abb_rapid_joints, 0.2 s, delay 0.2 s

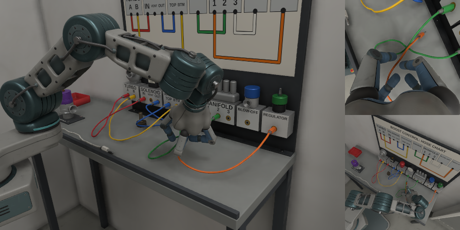R joints -11 72 48 73 -69 66 59, 546 -190 56, 16 48 -86, 58 -75 -31, 34, tips 0 -32 157, 1 0 152, 0 20 124, -21 0 124. Torso joints 559. Base. Camera 60 -771 431, 57 74 -36, 78 -63 -5
MoveAbsJ [-11.5,71.5,47.8,72.6,-69.0,66.0,59.1], vmax, fine, tool0;
g_MoveTo 33.7;
Set_thumb [0.0,-32.4,157.1];
Set_index [1.5,0.0,151.7];
Set_middle [0.0,20.4,124.0];
Set_ring [-20.7,0.0,124.4];
Set_torso [559.0];
Set_base [0.0,0.0,0.0];

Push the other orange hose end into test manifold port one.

MoveAbsJ [-11.5,71.6,47.8,72.6,-69.0,66.0,59.1], vmax, fine, tool0;
g_MoveTo 28.8;
Set_thumb [0.0,-26.8,159.1];
Set_index [1.4,0.0,151.7];
Set_middle [0.0,21.2,124.7];
Set_ring [-20.5,0.0,123.9];
Set_base [-0.1,0.0,0.0];
